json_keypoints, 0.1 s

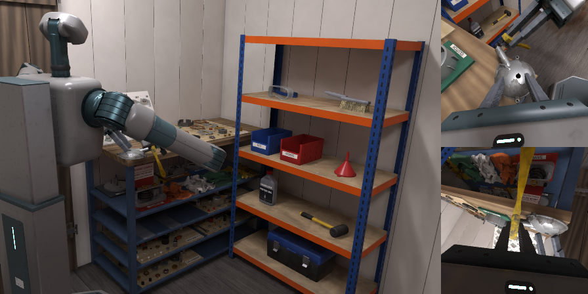R 619 70 923, 62 62 -48, -77 58 -26, 21. L 562 187 906, 32 -57 -75, -88 -48 -1, 58. Base. Camera -823 -1152 1470, 84 47 -28, 50 -86 4
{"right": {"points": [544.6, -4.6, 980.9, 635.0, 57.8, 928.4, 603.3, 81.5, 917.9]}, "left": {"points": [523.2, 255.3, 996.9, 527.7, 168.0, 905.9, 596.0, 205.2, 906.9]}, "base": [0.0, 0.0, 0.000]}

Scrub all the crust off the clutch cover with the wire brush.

{"right": {"points": [544.6, -11.4, 970.0, 628.7, 60.5, 922.7, 613.1, 72.4, 917.4]}, "left": {"points": [525.3, 255.0, 985.4, 527.8, 168.3, 893.8, 596.1, 205.7, 893.3]}}
